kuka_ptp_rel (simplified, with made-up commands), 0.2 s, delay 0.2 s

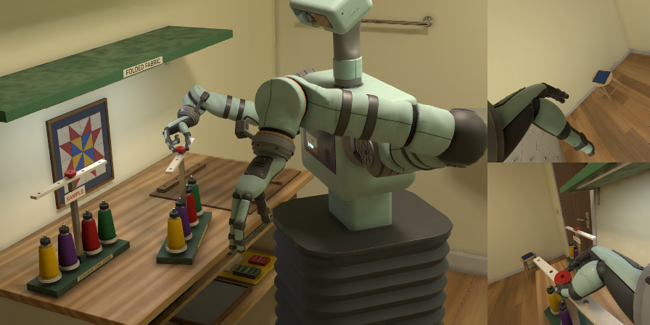R joints -19 54 37 103 142 -89 30, 315 -436 282, -1 83 -56, 100 2 1, 14, tips 13 20 105, 13 57 106, 5 38 53. L joints 3 110 18 101 113 -102 92, 409 521 471, 0 0 -100, -71 -71 0, 81, tips 13 10 103, 18 -89 104, 3 -90 105. Torso joints 321. Base. Camera 705 1481 948, -27 -90 -34, -95 30 -3

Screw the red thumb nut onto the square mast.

R: PTP_REL {A1 -3.03, A2 -2.88, A3 2.52, A4 4.71, A5 -6.21, A6 5.85, A7 2.92}
R: GRIP(0.3)
L: PTP_REL {A1 0.06, A2 -0.15, A3 0.08, A4 0.03, A5 -0.02, A6 -0.21, A7 0.06}
